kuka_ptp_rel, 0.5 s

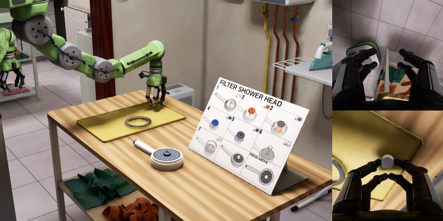R joints 24 45 3 54 135 127 115, 604 -435 39, 0 0 -100, 100 -7 0, 24, tips 18 -20 147, 18 20 146, -18 8 142, -18 -6 142. L joints 15 -18 63 70 116 153 -94, 454 293 62, 0 0 -100, 97 -26 0, 50, tips 18 33 147, 18 -33 147, -18 -33 147, -18 33 147. Torso joints 707. Base. Camera -1180 -1292 806, 84 38 -38, 41 -91 0

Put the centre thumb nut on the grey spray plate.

R: PTP_REL {A1 -1.02, A2 -8.81, A3 12.48, A4 4.25, A5 -10.33, A6 14.72, A7 -42.71}
R: GRIP(9.0)
L: PTP_REL {A1 -0.03, A2 0.06, A3 -0.03, A4 -0.05, A5 -0.01, A6 0.00, A7 0.03}
L: GRIP(50.0)
